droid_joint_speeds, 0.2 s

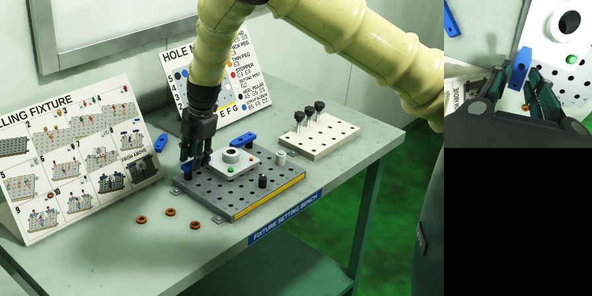R joints 125 -7 -38 112 70 -33 49, 653 -502 85, 11 -10 -99, -76 63 -15, 36. Torso joints 700. Camera 488 776 913, 6 -85 -53, -100 -9 3

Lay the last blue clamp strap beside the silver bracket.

[0.03, 0.01, -0.08, -0.10, -0.18, -0.09, -0.03, 0.68, -0.001]
